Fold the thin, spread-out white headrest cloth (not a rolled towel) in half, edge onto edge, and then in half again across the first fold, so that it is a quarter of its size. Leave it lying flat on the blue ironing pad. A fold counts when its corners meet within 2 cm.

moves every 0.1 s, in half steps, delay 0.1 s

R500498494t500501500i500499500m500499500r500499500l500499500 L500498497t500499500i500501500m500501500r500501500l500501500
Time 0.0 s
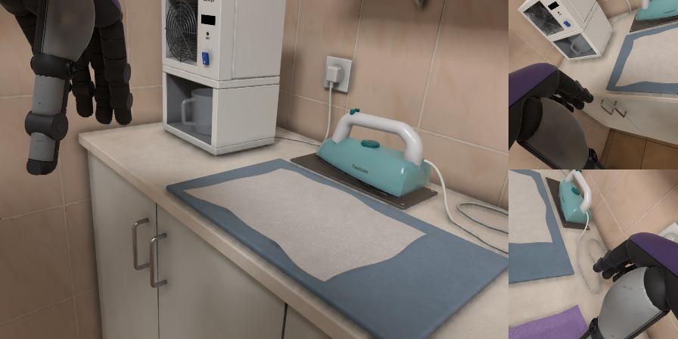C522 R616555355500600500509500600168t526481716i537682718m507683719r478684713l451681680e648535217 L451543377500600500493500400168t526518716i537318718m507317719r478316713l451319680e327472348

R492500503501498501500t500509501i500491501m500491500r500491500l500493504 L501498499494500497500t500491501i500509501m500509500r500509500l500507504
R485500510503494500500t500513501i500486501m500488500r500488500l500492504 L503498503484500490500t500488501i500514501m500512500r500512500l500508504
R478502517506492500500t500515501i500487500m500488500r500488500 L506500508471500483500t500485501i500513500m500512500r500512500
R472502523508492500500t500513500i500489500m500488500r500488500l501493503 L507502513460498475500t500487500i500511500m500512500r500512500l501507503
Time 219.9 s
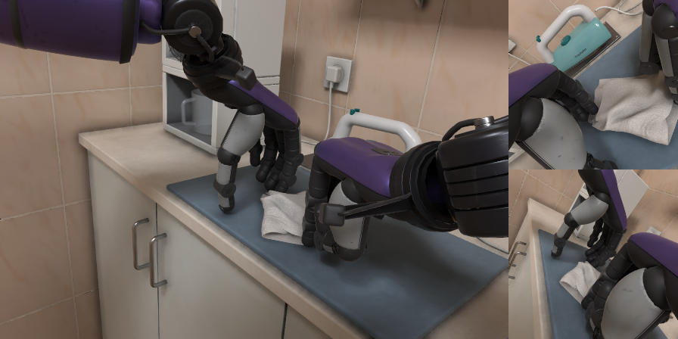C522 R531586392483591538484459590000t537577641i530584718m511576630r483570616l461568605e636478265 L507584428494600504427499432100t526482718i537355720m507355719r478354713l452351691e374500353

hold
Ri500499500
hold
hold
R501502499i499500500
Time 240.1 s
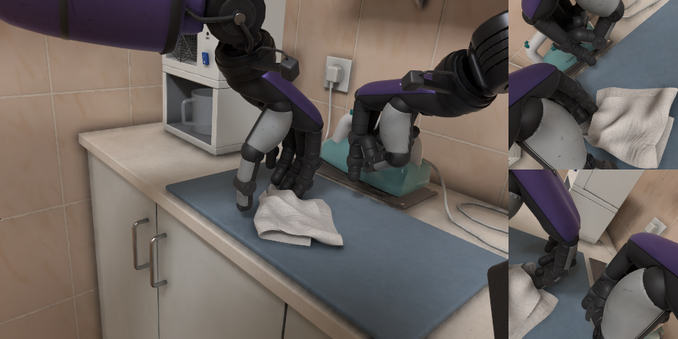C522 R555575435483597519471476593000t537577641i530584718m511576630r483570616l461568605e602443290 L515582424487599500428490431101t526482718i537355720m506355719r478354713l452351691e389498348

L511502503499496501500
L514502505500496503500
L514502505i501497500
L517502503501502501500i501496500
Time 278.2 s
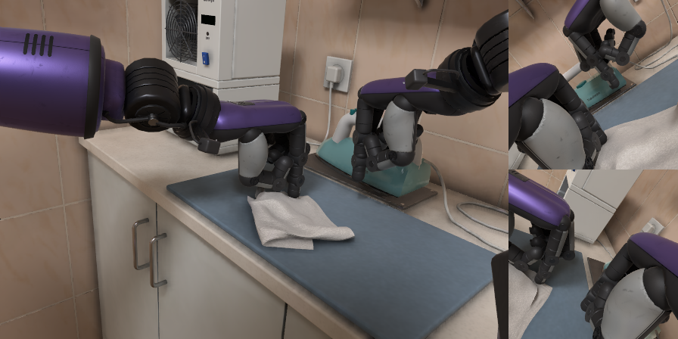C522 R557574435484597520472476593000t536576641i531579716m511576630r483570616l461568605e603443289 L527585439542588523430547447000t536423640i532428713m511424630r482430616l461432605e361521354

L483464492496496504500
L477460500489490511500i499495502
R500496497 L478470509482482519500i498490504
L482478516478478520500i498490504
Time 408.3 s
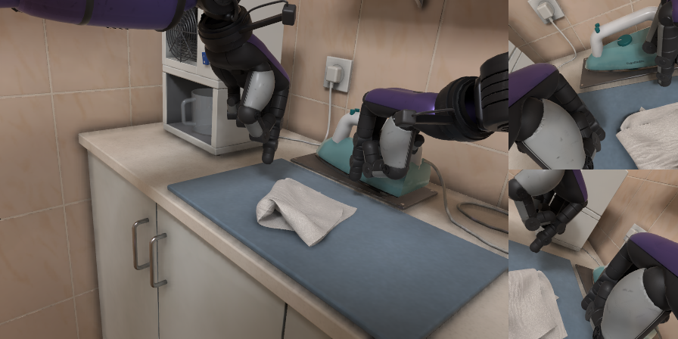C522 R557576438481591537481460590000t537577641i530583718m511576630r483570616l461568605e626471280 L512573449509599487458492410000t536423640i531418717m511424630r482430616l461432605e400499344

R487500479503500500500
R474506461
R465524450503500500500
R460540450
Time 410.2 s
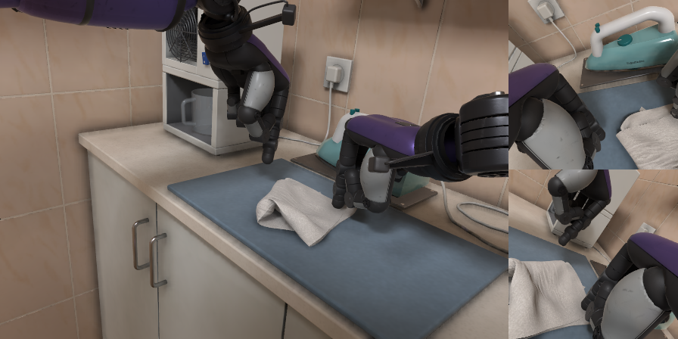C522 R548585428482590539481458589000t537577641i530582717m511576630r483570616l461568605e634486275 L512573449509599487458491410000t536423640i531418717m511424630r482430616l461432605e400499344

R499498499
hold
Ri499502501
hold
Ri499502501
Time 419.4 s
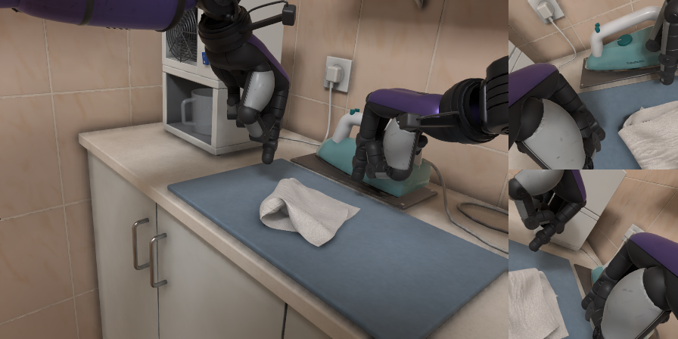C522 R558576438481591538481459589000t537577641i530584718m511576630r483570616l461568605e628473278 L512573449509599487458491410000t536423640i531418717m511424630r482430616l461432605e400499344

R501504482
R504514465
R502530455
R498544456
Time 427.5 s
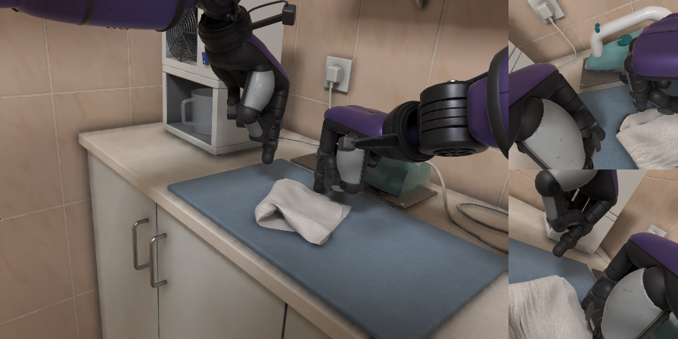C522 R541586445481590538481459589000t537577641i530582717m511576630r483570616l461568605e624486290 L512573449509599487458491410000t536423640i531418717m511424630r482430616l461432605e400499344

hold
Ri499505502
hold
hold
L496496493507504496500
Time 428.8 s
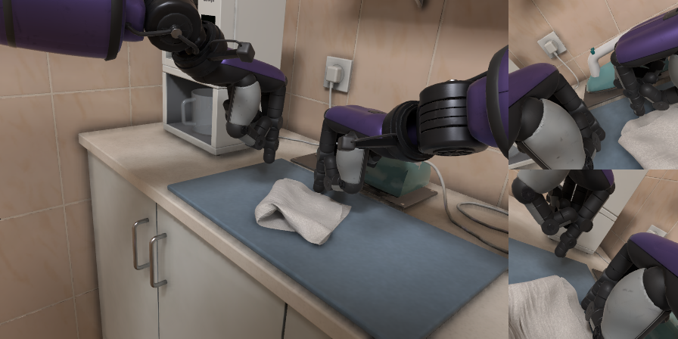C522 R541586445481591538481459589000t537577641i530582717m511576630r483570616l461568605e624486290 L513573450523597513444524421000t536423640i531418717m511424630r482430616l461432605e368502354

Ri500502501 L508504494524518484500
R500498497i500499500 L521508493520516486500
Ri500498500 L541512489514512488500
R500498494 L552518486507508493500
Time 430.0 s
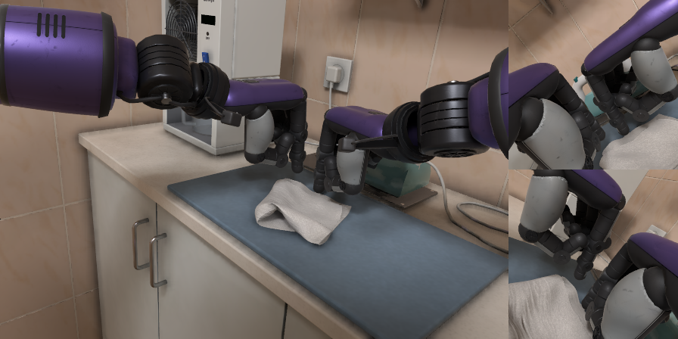C522 R541586444481590538481459589000t537577641i530584718m511576630r483570616l461568605e624486289 L527577449539588528436548439000t536423640i531418717m511424630r482430616l461432605e366516354

L497500492
hold
hold
hold
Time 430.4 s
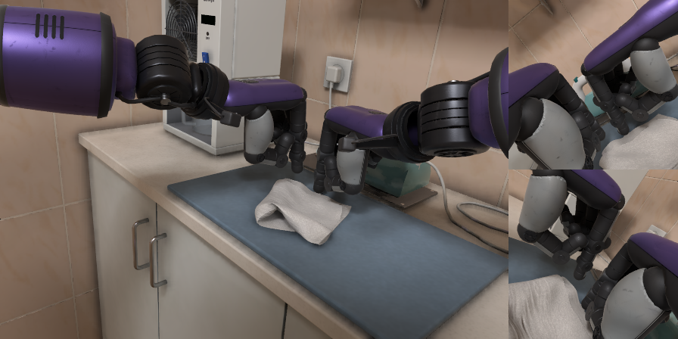C522 R541586444481591538481459589000t537577641i530584718m511576630r483570616l461568605e624486289 L527577448539588528437548439000t536423640i531418717m511424630r482430616l461432605e366517354

hold
R500500497
R500502497
R500504497
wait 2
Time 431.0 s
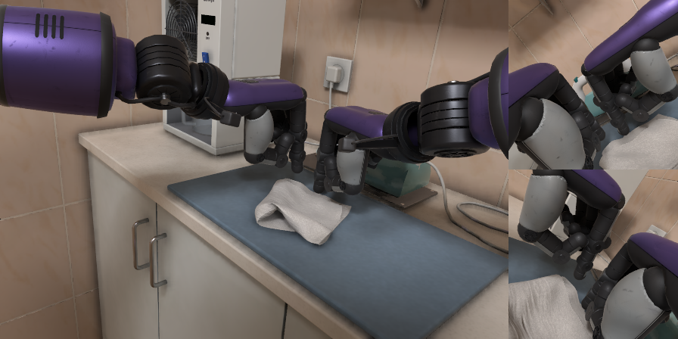C522 R541586444481590538481459589000t537577641i530584718m511576630r483570616l461568605e624486289 L527577448539588528437548439000t536423640i531418717m511424630r482430616l461432605e366517354

hold
R500504497
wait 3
L506510491499500501500
L510520490
L510532490
L506536491
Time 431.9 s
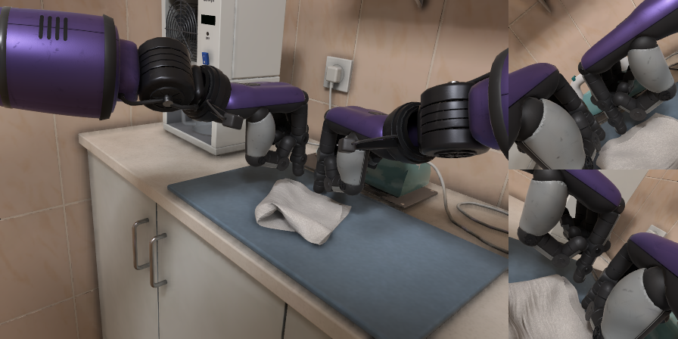C522 R541586444481590538481458589000t537577641i530584718m511576630r483570616l461568605e625487289 L528579448539588527436547439000t536423640i531418717m511424630r482430616l461432605e367517354

L500528492
L498518493500498500500
hold
hold
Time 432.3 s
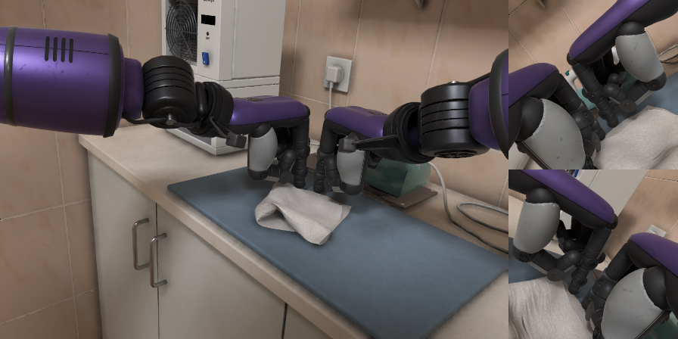C522 R541586444481590538481458589000t537577641i530584718m511576630r483570616l461568605e625487289 L529585447539588527437547439000t536423640i531418717m511424630r482430616l461432605e368522353

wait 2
L498502493
L498504493
hold
L499504496
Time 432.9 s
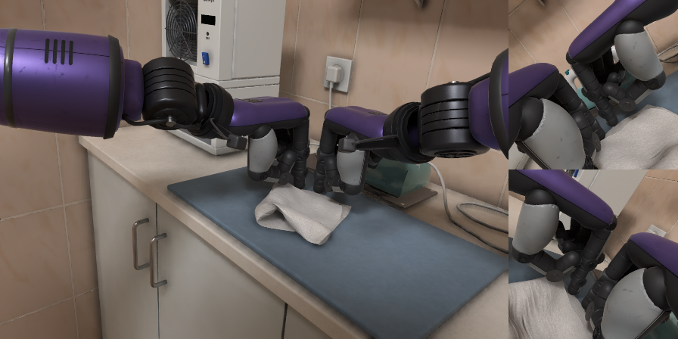C522 R541586444481590538481458589000t537577641i530584718m511576630r483570616l461568605e625487289 L529585447538588528437547439000t536423640i531418717m511424630r482430616l461432605e368522353

hold
Ri500499499
L499506496i499497501
hold
R500504497
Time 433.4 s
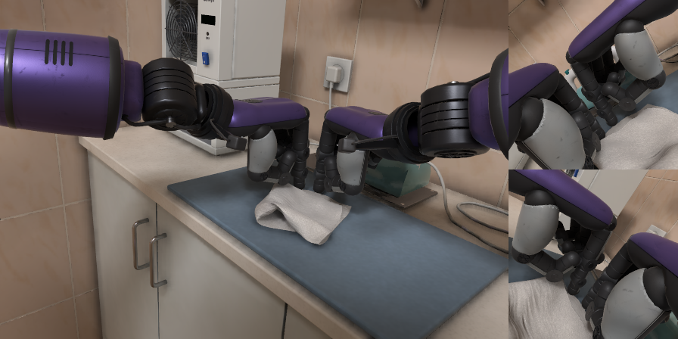C522 R541586444481590538481458589000t537577641i530585718m511576630r483570616l461568605e624487289 L529585447539588528437547439000t536423640i530418718m511424630r482430616l461432605e368522353

Ri501497499
Ri500502501 L500504494
Ri501494498
Ri501491497
Ri502488495
Ri502487495
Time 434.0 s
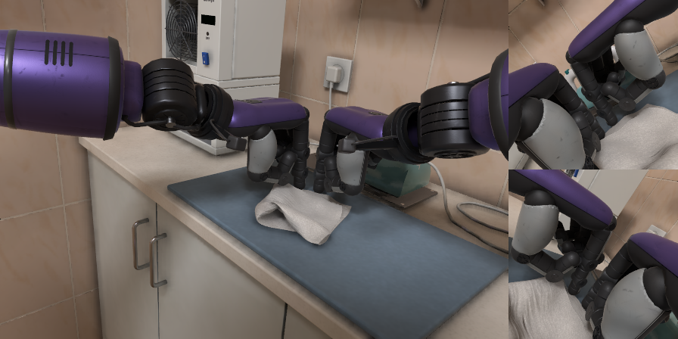C522 R541586444481590538481458589000t537577641i530583717m511576630r483570616l461568605e625487289 L528586447539588528437547439000t536423640i530416718m511424630r482430616l461432605e368522353

Ri502488495 L500506494
Ri501492497
Ri501493497
hold
Ri501492497
hold
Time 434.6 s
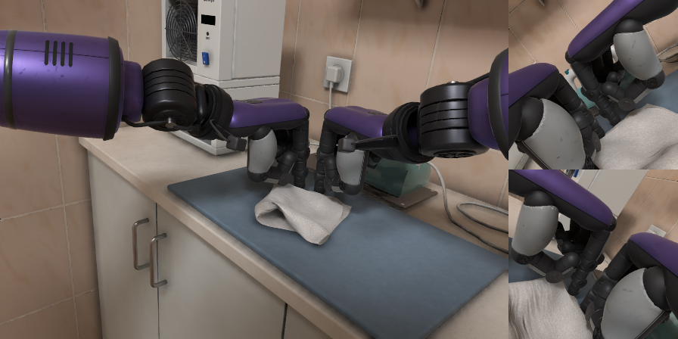C522 R541586444481590538481458589000t537577641i532575715m511576630r483570616l461568605e624487289 L528586447539588528437547439000t536423640i530416718m511424630r482430616l461432605e368523353

Ri501495497
Ri501493496
Ri502492496
R500506500i501493496 L497504497
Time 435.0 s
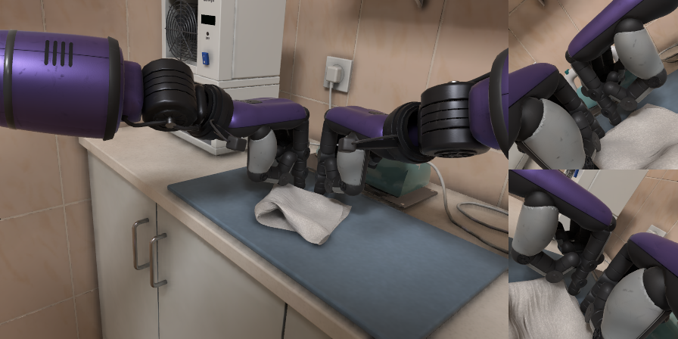C522 R541586444481590538481459589000t536574641i532575715m511576630r483570616l461568605e625486289 L528586447539588528437547439000t536423640i530416718m511424630r482430616l461432605e368523353

Ri501494497 L493506499
Ri501496498 L489506500
R501504496i500501500 L486504500
Ri499500500 L486504500i500501500
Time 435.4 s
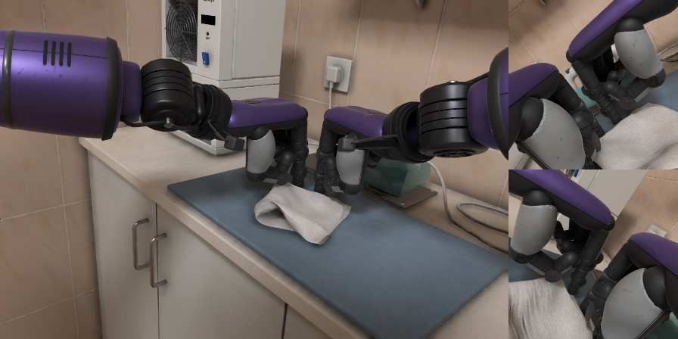C522 R541586444481590538481459589000t537577641i532573714m511576630r483570616l461568605e624486290 L527586447539588528437547439000t536423640i530414719m511424630r482430616l461432605e367523353

Ri499501500 L487504499i500502499
Ri500499500 L487506499
Ri500499500 L489506500i500502499
Ri500499500 L489504500i500502499
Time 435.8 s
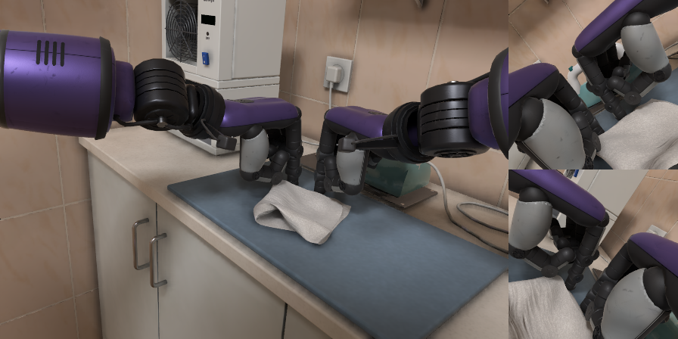C522 R541586444481590538481459589000t537577641i532575714m511576630r483570616l461568605e624486289 L525586449539588528437547439000t536423640i530415718m511424630r482430616l461432605e365523354

L487504499i500499501
Ri500502500 L487504499
Ri499503501 L487504499
Ri500502501 L490504499i500502499
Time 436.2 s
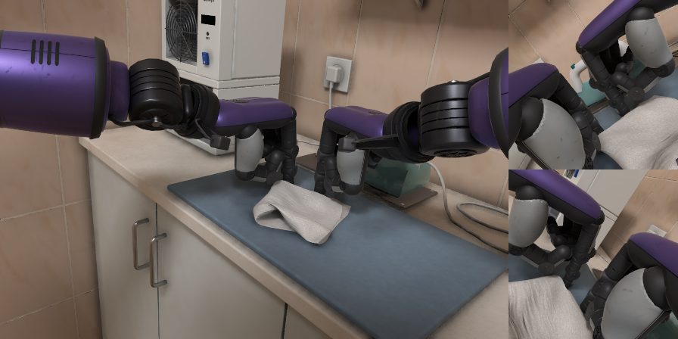C522 R541586444481591538481459589000t537577641i532575714m511576630r483570616l461568605e624486289 L522586450539588528437547439000t536423640i530414719m511424630r482430616l461432605e363522354

Ri499505502 Li500505498
Li500502499
Ri499506502 Li499500500
Ri499502501
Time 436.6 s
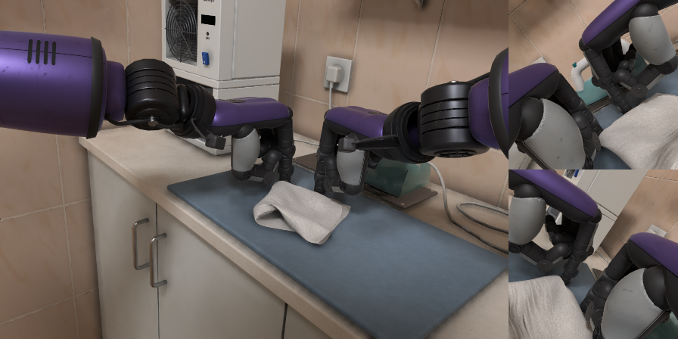C522 R541586444481591538481459589000t537577641i532576715m511576630r483570616l461568605e624486289 L521587450539588528437547439000t536423640i530415718m511424630r482430616l461432605e362522354

Ri499500500 L500486497
L501466499499502501500i500502499
Ri500501500 L489446497i501505498
Ri500501500 L463436492i500503499
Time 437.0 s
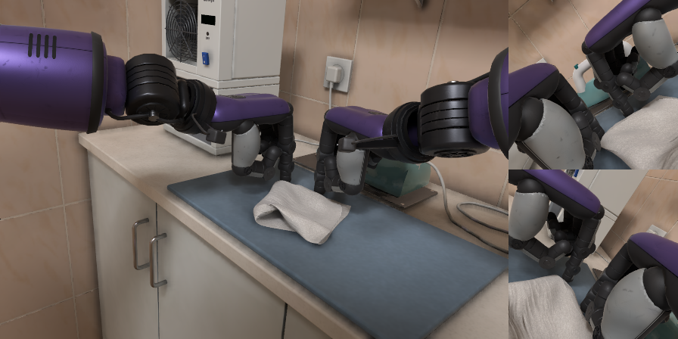C522 R541586444481591538481459589000t537577641i531576715m511576630r483570616l461568605e624486289 L521583451539588527436547439000t536423640i530415718m511424630r482430616l461432605e363519354

Ri500499500 L453450491492494506500i500500501
Ri500497499 L464476491482488510500
Ri500496499 L486494489475486515500
Ri500500499 L496496493473484519500
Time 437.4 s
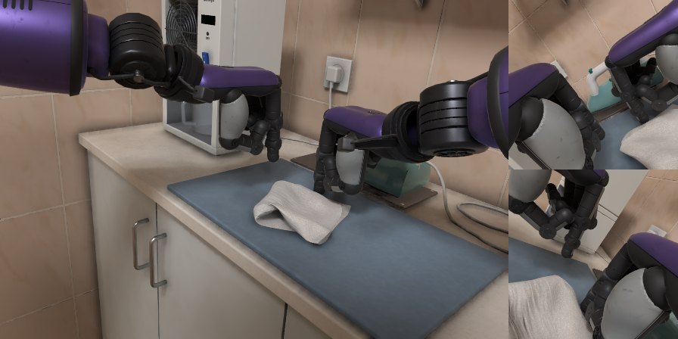C522 R541586444481591538481459589000t537577641i531576715m511576630r483570616l461568605e624486289 L514573451535590524438542433000t536423640i530416718m511424630r482430616l461432605e357508355

Ri500498499 L496494496473484519500
Ri500498499 L500494497475484517500e592512486
Ri499503500 L501496501476482516500
L500500500476482516500
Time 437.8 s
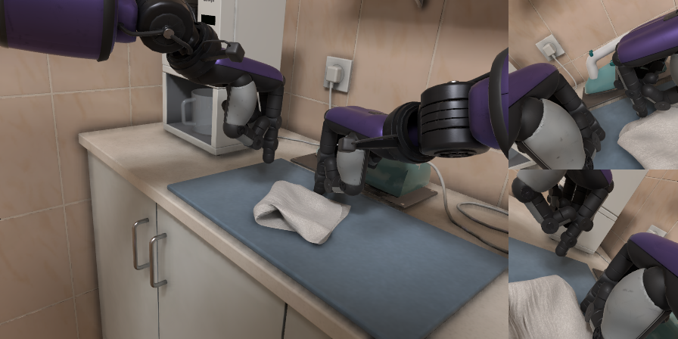C522 R541586444481590538481459589000t536575641i531577715m511576630r483570616l461568605e624486289 L512573449523597508443520420000t536423640i530418718m511424630r482430616l461432605e370502353

R501506499i499504501 L503496500480484514500
Ri499506502 L501496499483484514500
R500504500 L500496500487486513500
Ri499503501 L497498497490490510500
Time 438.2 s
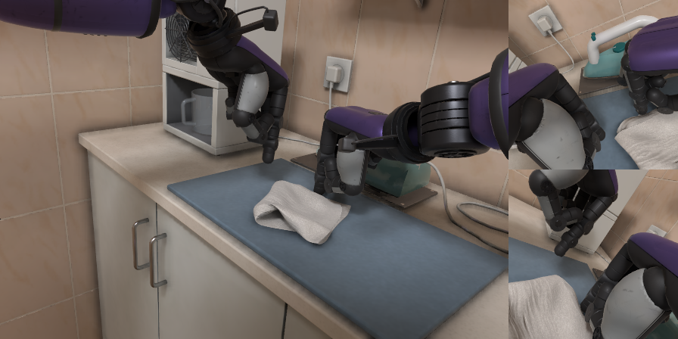C522 R541586444481590538481459589000t536575641i531577716m511576630r483570616l461568605e624486289 L512572449513599490452498412000t536423640i530418718m511424630r482430616l461432605e389500348

Ri499503501 L494502492496494507500
Ri499504501 L494502492501496504500
Ri499505501 L493502493
R501504499
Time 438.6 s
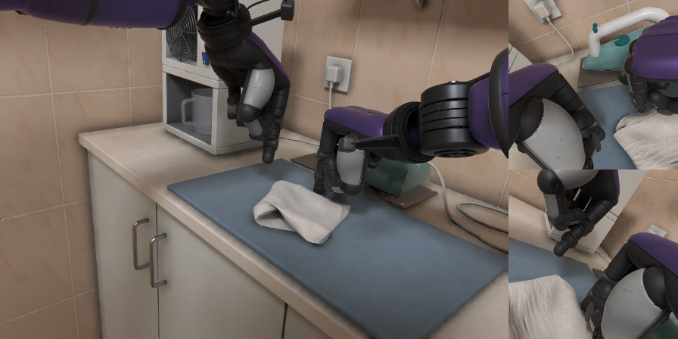C522 R541586444481591538481459589000t537576641i531578716m511576630r483570616l461568605e624486289 L512573449508598484457489410000t536423640i530418718m511424630r482430616l461432605e402500343

Ri499506502
R501488499
R506470497i499507502
R524458493i499506502 L496496490
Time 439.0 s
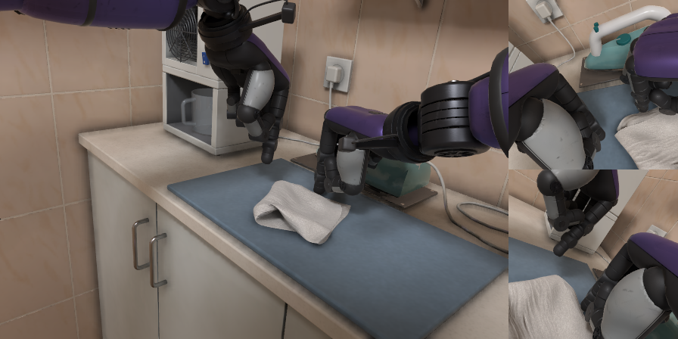C522 R541585444481590538481459589000t537576641i531580717m511576630r483570616l461568605e624486289 L512573449508599486457490410000t536423640i530418718m511424630r482430616l461432605e401500343

R551456488i499504501
R565466488i499502501
R558484492
R535496495i500502501
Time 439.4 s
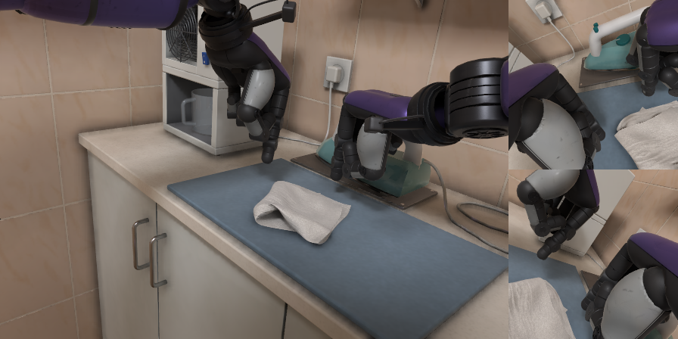C522 R550577442481590539481458589000t537577641i530582717m511576630r483570616l461568605e627479283 L512573449508599485457490410000t536423640i530418718m511424630r482430616l461432605e401500343

R514498497
hold
hold
hold
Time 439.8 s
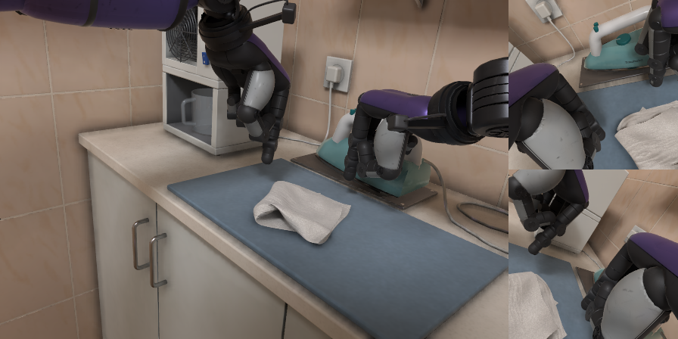C522 R555577442480590538481458589000t537577641i531582717m511576630r483570616l461568605e627477281 L512573449508599485457490410000t536423640i530418718m511424630r482430616l461432605e401500343

R505492477499500499500
R511486455
R513480432500500497500
R509486419
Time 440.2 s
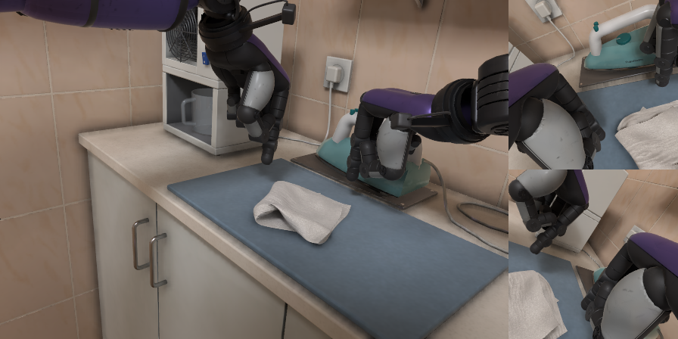C522 R556575437481591538481459589000t537577641i531582717m511576630r483570616l461568605e629475277 L512573449508599485457490410000t536423640i530418718m511424630r482430616l461432605e401500343

R500498414
R493512415
R489516434494498500500
R488516455
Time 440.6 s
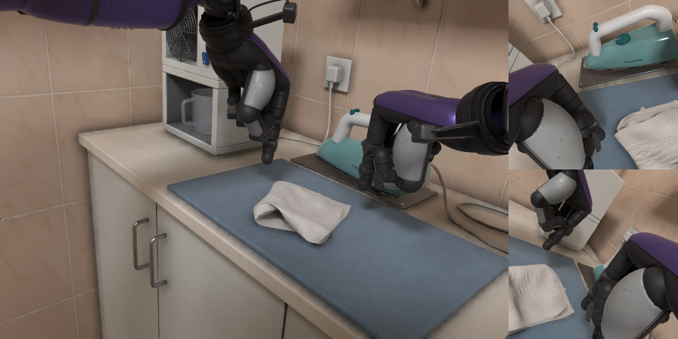C522 R557574420483590540481457588000t537577641i531582717m511576630r483570616l461568605e638479262 L512573449508599485457490410000t536423640i530418718m511424630r482430616l461432605e402500343

R490512476
hold
hold
hold
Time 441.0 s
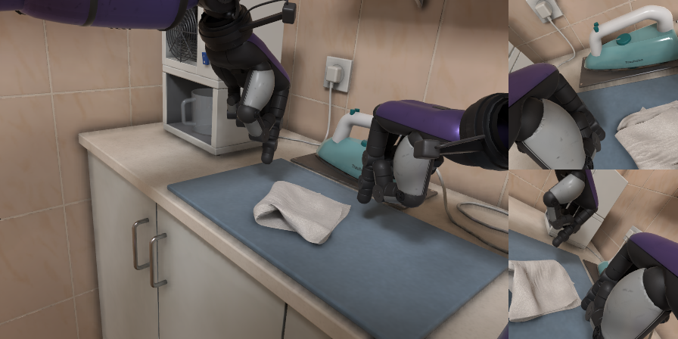C522 R555576414482591538481459589000t537577641i531582717m511576630r483570616l461568605e639480258 L512573449508599486457490410000t536423640i530418718m511424630r482430616l461432605e401500343

R487502499
R475512500499500501500
R465528502
R465538499
